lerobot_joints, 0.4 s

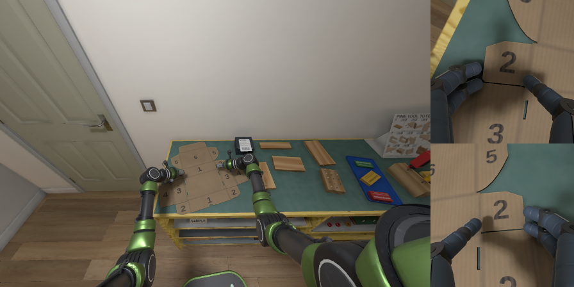R joints 6 21 67 60 -73 50, 716 -155 28, 62 23 -75, 18 -97 -14, 54, tips 0 -36 145, 12 35 146, -12 36 146. L joints 1 14 82 46 -67 88, 664 151 26, 42 -4 -90, 22 -96 15, 53, tips 0 36 146, 12 -35 146, -12 -33 146. Torso joints 682. Base. Camera 114 -12 840, 70 -10 -71, -15 -99 0
{"right_j1.pos": 6.0, "right_j2.pos": 21.2, "right_j3.pos": 66.6, "right_j4.pos": 60.4, "right_j5.pos": -73.2, "right_j6.pos": 49.7, "right_grip.pos": 43, "right_thumb_x.pos": 0.0, "right_thumb_y.pos": -36.2, "right_thumb_z.pos": 145.2, "right_index_x.pos": 11.5, "right_index_y.pos": 34.9, "right_index_z.pos": 146.4, "right_middle_x.pos": -11.5, "right_middle_y.pos": 35.5, "right_middle_z.pos": 146.2, "left_j1.pos": 0.9, "left_j2.pos": 13.9, "left_j3.pos": 82.3, "left_j4.pos": 45.5, "left_j5.pos": -67.0, "left_j6.pos": 87.5, "left_grip.pos": 42, "left_thumb_x.pos": 0.0, "left_thumb_y.pos": 36.0, "left_thumb_z.pos": 145.7, "left_index_x.pos": 11.5, "left_index_y.pos": -34.9, "left_index_z.pos": 146.2, "left_middle_x.pos": -11.5, "left_middle_y.pos": -33.4, "left_middle_z.pos": 145.8, "t1.pos": 681.7, "forward.pos": 0.0, "left.pos": 0.0, "turn_left.pos": 0.0}

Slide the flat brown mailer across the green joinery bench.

{"right_j1.pos": 5.7, "right_j2.pos": 4.8, "right_j3.pos": 88.2, "right_j4.pos": 57.7, "right_j5.pos": -69.3, "right_j6.pos": 59.7, "right_grip.pos": 43, "right_thumb_x.pos": 0.0, "right_thumb_y.pos": -36.5, "right_thumb_z.pos": 145.2, "right_index_x.pos": 11.5, "right_index_y.pos": 35.3, "right_index_z.pos": 146.4, "right_middle_x.pos": -11.5, "right_middle_y.pos": 35.1, "right_middle_z.pos": 147.5, "left_j1.pos": 2.6, "left_j2.pos": 8.9, "left_j3.pos": 88.3, "left_j4.pos": 48.7, "left_j5.pos": -74.6, "left_j6.pos": 82.1, "left_grip.pos": 43, "left_thumb_x.pos": 0.0, "left_thumb_y.pos": 35.9, "left_thumb_z.pos": 144.9, "left_index_x.pos": 11.5, "left_index_y.pos": -35.2, "left_index_z.pos": 146.3, "left_middle_x.pos": -11.5, "left_middle_y.pos": -36.0, "left_middle_z.pos": 147.6, "t1.pos": 681.1, "forward.pos": -0.1, "left.pos": -0.1, "turn_left.pos": 0.0}
